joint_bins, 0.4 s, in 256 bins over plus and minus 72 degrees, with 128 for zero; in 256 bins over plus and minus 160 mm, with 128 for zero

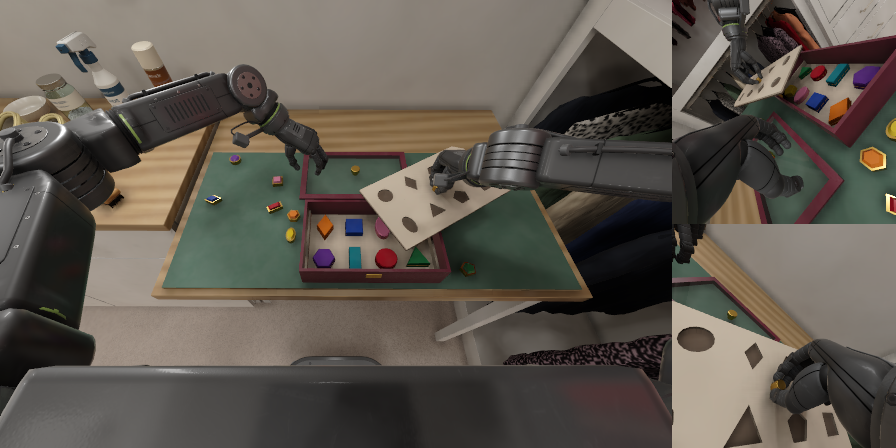R joints 109 64 -119 132 47 -62 80, 475 -215 136, 5 1 -100, 100 2 5, 8, tips 13 29 104, 20 50 105, 6 50 105, -9 35 47, -18 35 43. L joints 84 33 -90 77 119 -63 -67, 552 66 112, 7 -4 -100, 19 98 -3, 37, tips 13 -15 105, 20 -65 105, 5 -65 105, -8 -34 55, -18 -33 50. Torso joints 743. Base. Head 0 57. Camera 124 -1 539, 54 0 -84, 0 -100 0

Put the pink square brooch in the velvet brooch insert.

143 85 113 135 138 106 190 0 128 128 128 128 128 128 128 128 128 128 128 128 128 128 128 124 133 126 111 134 130 124 122 128 128 128 128 128 128 128 127 128 128 128 128 128 128 128 128 128 128 128 128 128
